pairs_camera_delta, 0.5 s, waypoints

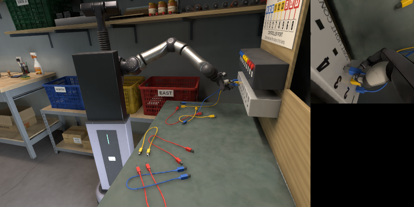R 463 -112 1052, 98 -10 20, -1 88 48, 2, tips 11 29 104, 13 49 105, 6 38 52, -8 36 47. Base. Camera 521, -7 -92 -39

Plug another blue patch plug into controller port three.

position x=+0 y=+4 z=-10 rotation rx=-0.9 ry=-12.2 rz=-4.9 grip=-2 thumb thumb_x=+3 thumb_y=+15 thumb_z=-5 index index_x=+3 index_y=-15 index_z=-6 middle middle_x=+0 middle_y=+0 middle_z=+0 ring ring_x=+0 ring_y=+0 ring_z=+0
